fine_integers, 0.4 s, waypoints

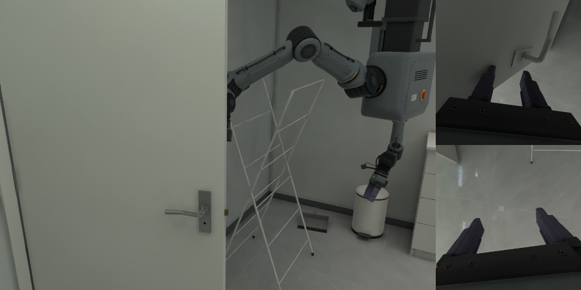R 100 -101 770, 17 39 -91, 58 -78 -23, 94. L 218 853 1153, -25 44 -86, 50 -70 -51, 45. Base. Camera -643 1619 1555, 71 -65 -29, -67 -74 0
9992,-10137,77015,-26579,-8231,-3988,9400,21800,85317,115341,-24937,-7828,1495,4529,0,0,0

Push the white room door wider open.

9993,-10128,77016,-26581,-8230,-3996,9400,16386,92675,115382,-25191,-6324,749,4549,16,13,1
